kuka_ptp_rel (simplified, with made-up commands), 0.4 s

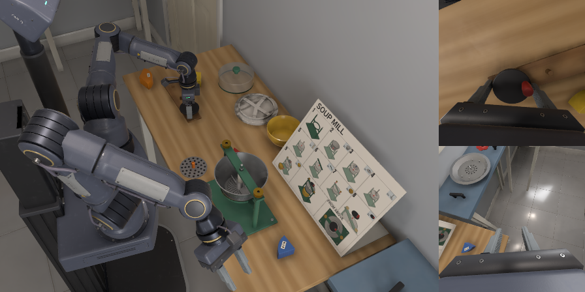R joints 45 -17 13 121 136 -38 50, 308 -490 305, 29 -50 -82, -86 -51 0, 42. L joints 77 68 78 113 89 -82 -159, 386 358 32, 0 0 -100, 23 97 0, 84. Torso joints 538. Base. Camera 152 -863 1225, 19 63 -76, 96 -28 0

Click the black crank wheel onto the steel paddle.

L: PTP_REL {A1 0.06, A2 -0.37, A3 0.28, A4 -0.04, A5 0.55, A6 -0.14, A7 -0.21}
L: GRIP(68.4)
